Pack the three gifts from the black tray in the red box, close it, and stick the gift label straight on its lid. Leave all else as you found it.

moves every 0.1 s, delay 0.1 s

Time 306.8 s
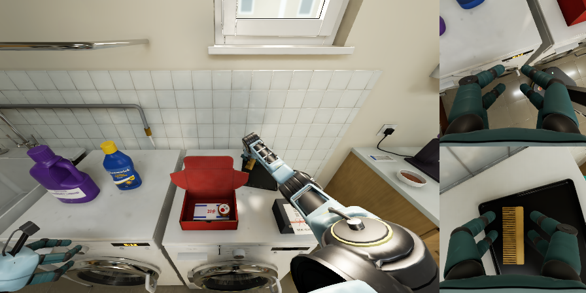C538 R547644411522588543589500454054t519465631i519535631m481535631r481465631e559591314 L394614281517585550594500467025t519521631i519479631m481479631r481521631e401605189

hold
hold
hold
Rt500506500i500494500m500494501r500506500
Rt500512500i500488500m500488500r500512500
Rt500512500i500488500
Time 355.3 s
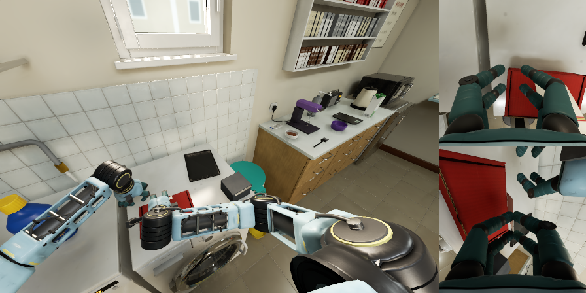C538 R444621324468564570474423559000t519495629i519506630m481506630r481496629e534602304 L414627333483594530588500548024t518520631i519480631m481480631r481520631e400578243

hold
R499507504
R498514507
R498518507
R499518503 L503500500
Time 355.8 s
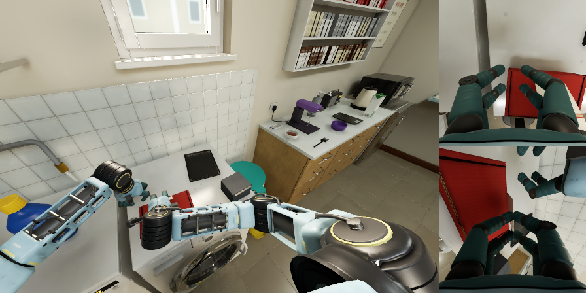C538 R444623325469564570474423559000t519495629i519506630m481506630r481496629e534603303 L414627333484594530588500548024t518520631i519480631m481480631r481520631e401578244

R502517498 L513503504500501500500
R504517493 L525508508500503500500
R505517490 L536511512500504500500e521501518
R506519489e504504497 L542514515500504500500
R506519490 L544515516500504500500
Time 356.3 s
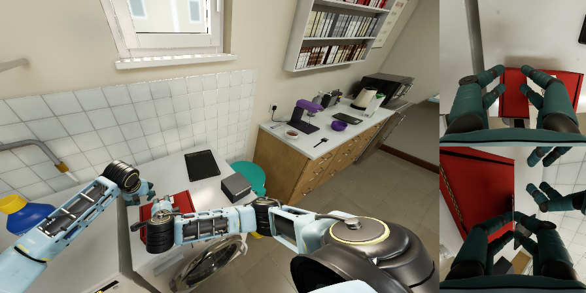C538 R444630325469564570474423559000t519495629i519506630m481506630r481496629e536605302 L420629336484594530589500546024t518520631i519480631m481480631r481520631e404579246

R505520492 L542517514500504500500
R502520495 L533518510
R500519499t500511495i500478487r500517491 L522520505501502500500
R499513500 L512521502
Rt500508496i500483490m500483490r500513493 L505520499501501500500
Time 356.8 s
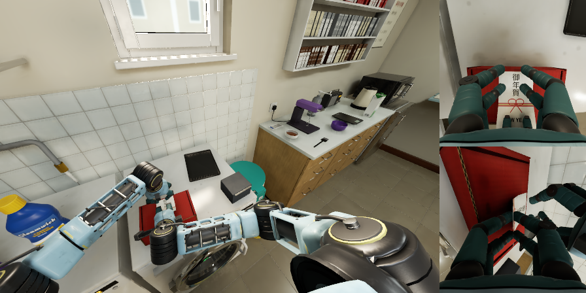C538 R445638322469564570474423559000t519495629i519506630m481506630r481496629e537606300 L435636341486594530591500542024t518520631i519480631m481480631r481520631e415581253

Rt500503499i500494497m500494497r500505498 L502515498
Rt500499500i500501500m500501500r500499500
R500498500t500497500i500503500m500503500r500497500
R500497501t500495500i500505500m500505500r500495500
R500496501t500481501i500518500m500518500r500481501
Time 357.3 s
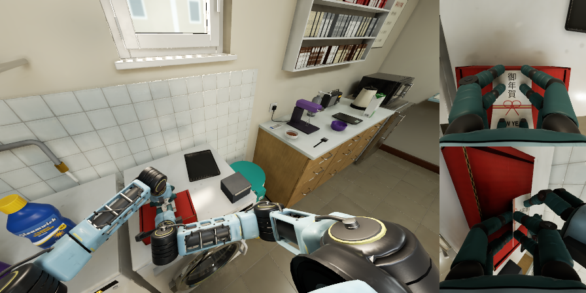C538 R445640323469564570474423559000t519494630i519508631m481508631r481494630e537607300 L436641342486594531591500541024t518520631i519480631m481480631r481520631e416583253

R500496500t500473500i500520500m500520500r500473500 Lr500501501
Rt500473499i500516500m500516500r500472499
Rt500480498i500509500r500478498
R501499497t500486499r500485498 Lm500499501r500502501
Rt500493501i500498500m500498500r500493500
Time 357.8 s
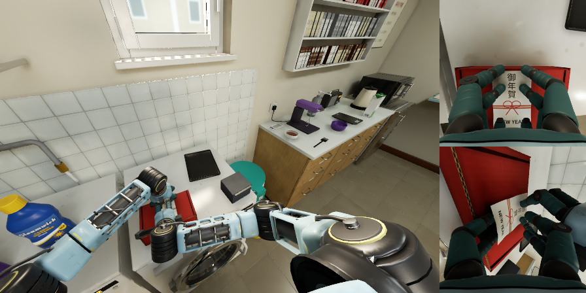C538 R444639324468564570474423558042t519469629i519527631m481527631r481469630e537606300 L436641341486594531591500541024t518520631i519480631m481480630r481519631e416583253

Rt500506501i500488498m500488498r500510500 Lr500503501
Rt500514499i500478494m500479494r500521497
R501500496t500517497i500476492m500476492r500526494 Lm500499502
R501496496t500509498i500488496m500488496r500515497
R502495494t500505500i500497500m500496500r500504500 Lr500503502
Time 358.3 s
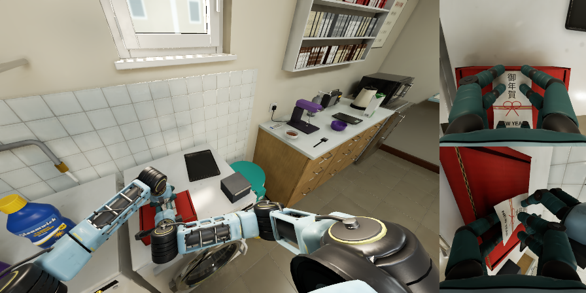C538 R445639323468564570474423558016t519479628i519511627m481512627r481483628e537606300 L436641342486594531591500541024t518520631i519480631m481480631r481520631e416583253

R504495490t500501502i500502503m500502503r500497503
R507496485t500500502i500504504m500504504r500495503 Lm500497502
R508496481t500500501m500504503r500497502 Lr500504501
R509496479r500501500 L499504500m500497501
R509495478i500502502m500502502r500501500 Lm500496501
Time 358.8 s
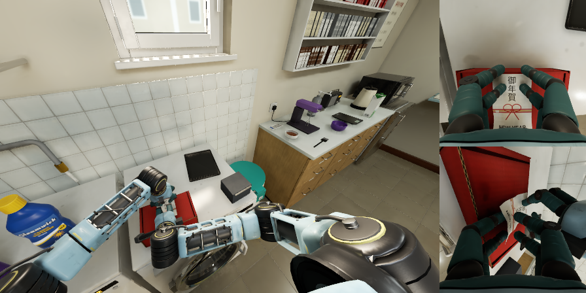C538 R446638320469564570474423558011t518483630i519510628m481510628r481484630e538607299 L436641341486594531591500541024t518520631i519480631m481481631r481520631e416582253

R509494478r500501500
R508492479m500501501e501501498 Lm500495501
R507493485t500489501i500517501m500517501r500487500
R503496492t500488501i500517501m500517501
Lm500494502
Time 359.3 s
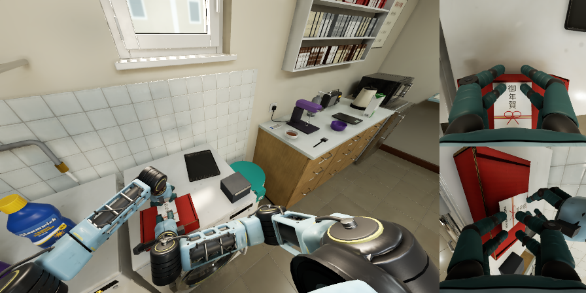C538 R449635313468564570474423558016t518481630i519514631m481514630r481483631e538608299 L436641342486594531591500541024t518520631i519480631m481481631r481521631e416583254

R500499499r500494500
hold
hold
L500500500500500500500m500493502r500502502
hold
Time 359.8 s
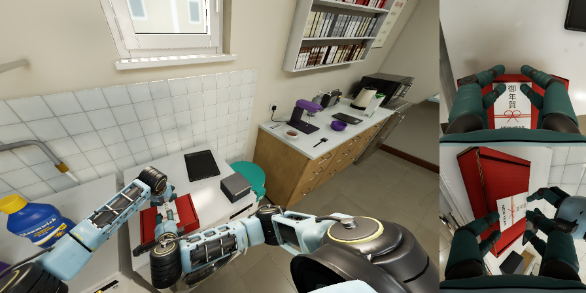C538 R450635312469564570474423559041t518471631i519528631m481529631r481471631e538608298 L436641342486594531591500541024t518520631i519480631m481481631r481521631e416583254

hold
hold
hold
R500500499 Lr500503500
hold
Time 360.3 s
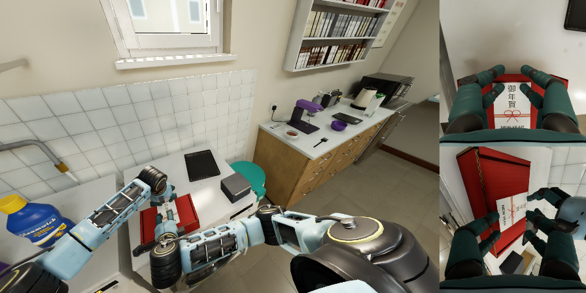C538 R450635312469564570474423559041t518471631i519529631m481529631r481471631e539608298 L437641342487594531591500541024t518520631i519480631m481478632r481520632e417582253

Lm500497500
R500500499
Lm500498500r500501500
hold
hold
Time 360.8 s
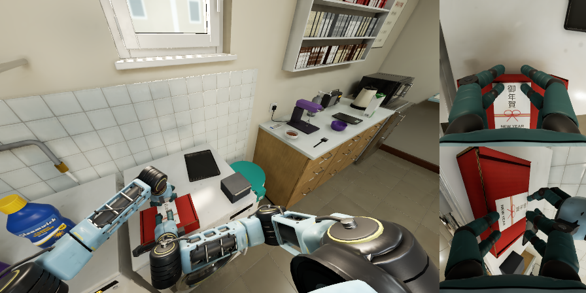C538 R450635311469564570474423559041t518471631i519529631m481529631r481471631e539608298 L437641342486594531591500541024t518520631i519480631m481477631r481522632e417582253

R512494499 Lm500499501
R525488501t500494500i500506500m500506500r500494500 L500500499r500500499
R536483505500499500500t500486500i500514500m500514500r500486500 L501495498m500500501
R541482513500498500500i500514500 L503491495r500499500
R539482527500496500500t500491500e546481519 L506488489m500501500r500499500
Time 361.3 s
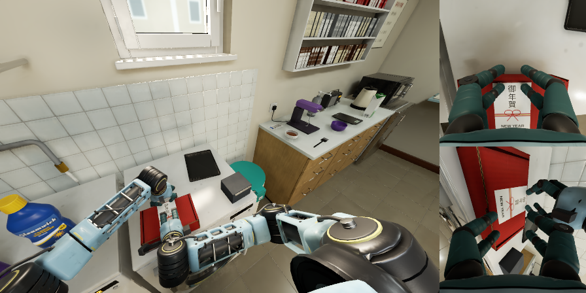C538 R456632312468564570474423559051t518466631i519533631m481533631r481467631e545608299 L437641342486594531591500541024t518520631i519480631m481478632r481522631e417582253

R536483540500495500500e550473522 L508489482m500502499
R532485551501494500500 L510493476r500499500
R529486556501493499500 L511499474
R527487559501492499500m500501500 L510504476
R526487558500492500500 L508508481
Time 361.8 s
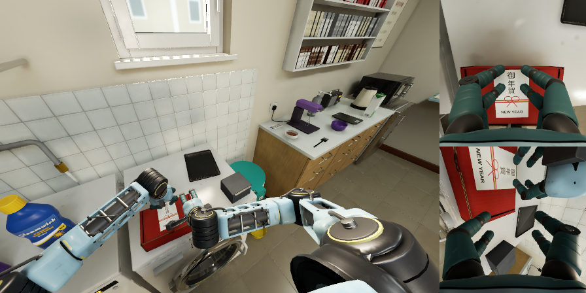C538 R470626327463564567469423557069t518457631i519543631m481542631r481458631e564597307 L440637335486594531591500541024t518520631i519480631m481479631r481521631e412584250

R523488553500493500500 L505509488
R520489544500494501500 L503510493
R513492528 L501507496
R507495514 L500503497
R502498504 L500496496
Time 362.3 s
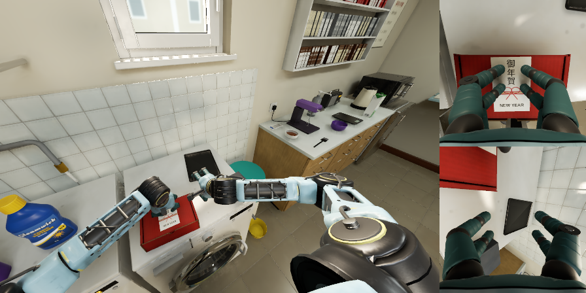C538 R479622348457565563464424554069t518457631i519543631m481543631r481457631e579585309 L442641330486594531591500541024t518520631i519480631m481479631r481521631e410587247

L501490494
L504488487
L508491480e491499494
L510497476
L510503476
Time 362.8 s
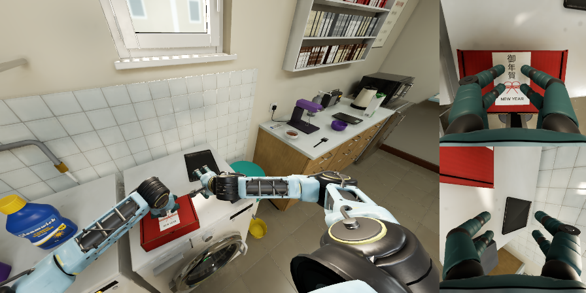C538 R479621349456564563464423553069t518457631i519543631m481543631r481457631e580584309 L443638327486594531591500541024t518520631i519480631m481479631r481521631e409587245

L507508481
L505511488
L502509494
L500503497
L499490498
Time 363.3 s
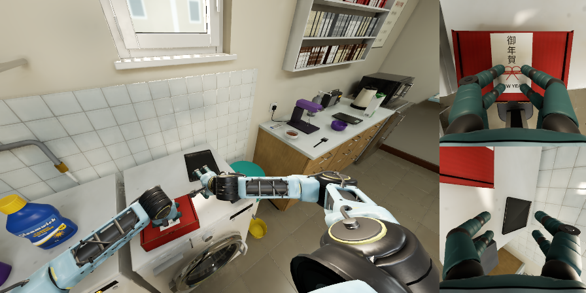C538 R479621349456564563464423553069t518457631i519543631m481543631r481457631e580584309 L446641321486594531591500541024t518520631i519480631m481479631r481521631e407589243

L497477497t500506500i500494500m500495500r500505500
L489468494501502500500t500518500i500482500m500483500r500517500
L478465489502504501500t500522500i500478500m500478500r500522500e477486489
L464466483503506501500e467484478
L453469478503508501500e461483467
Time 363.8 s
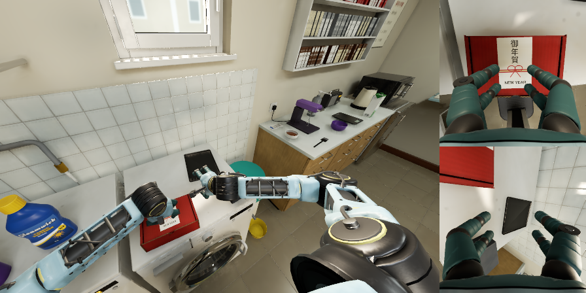C538 R479621349456564563464423553069t518457631i519543631m481543631r481457631e579584309 L443633319487594532592500539051t518535632i519467632m481468632r481533631e403586241

L446470475504509501500e459483459
L444471475504509502500
L449473477504508502500
L457477480503507502500
L472485486
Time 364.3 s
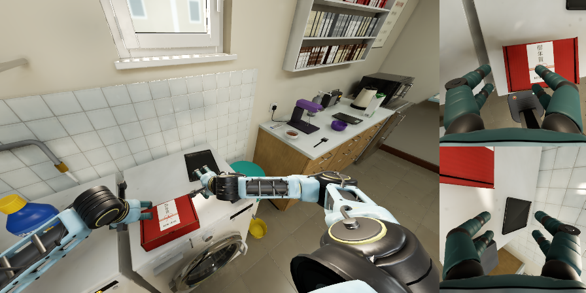C538 R479621349456564563464423553069t518457631i519543631m481543631r481457631e580584309 L424620311489591539596499528069t518543631i519458631m481457631r481543631e388580226

hold
L495497497500501500500
hold
hold
hold
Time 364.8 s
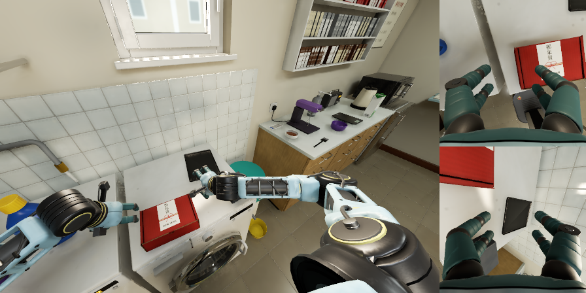C538 R479621349456564563464423553069t518457631i519543631m481543631r481457631e580584309 L416617308490591541597500524069t518543631i519457631m481457631r481543631e384577219

L501500499
hold
hold
hold
hold
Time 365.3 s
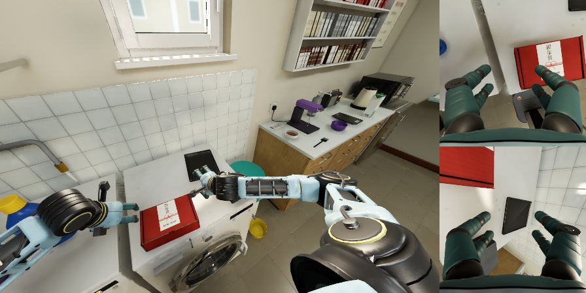C538 R479621349456564563464423553069t518457631i519543631m481543631r481457631e580584309 L416617308490591541597500524069t518543631i519457631m481457631r481543631e384577219

hold
hold
hold
hold
hold
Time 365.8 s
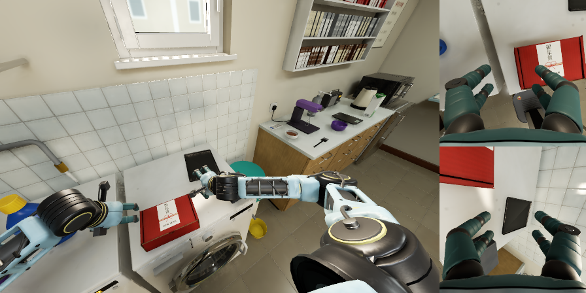C538 R479621349456564563464423553069t518457631i519543631m481543631r481457631e580584309 L416617308490591541597500524069t518543631i519457631m481457631r481543631e384577219

done
